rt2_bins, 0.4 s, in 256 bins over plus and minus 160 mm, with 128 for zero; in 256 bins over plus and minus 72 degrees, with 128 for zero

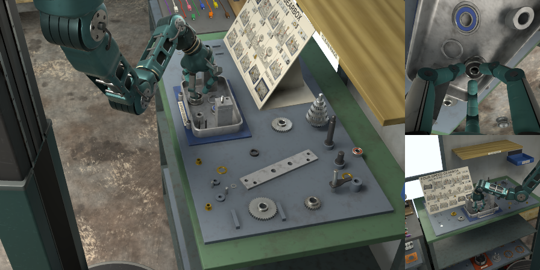R 284 422 925, 0 0 -100, -97 -26 0, 27, tips 0 -22 152, 19 11 153, -19 11 152. Base. Camera 385 -923 1941, -5 75 -66, 100 6 -1

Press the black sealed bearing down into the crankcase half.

0 130 128 122 128 128 128 238 128 131 127 125 126 127 131 127 127 128 128 128
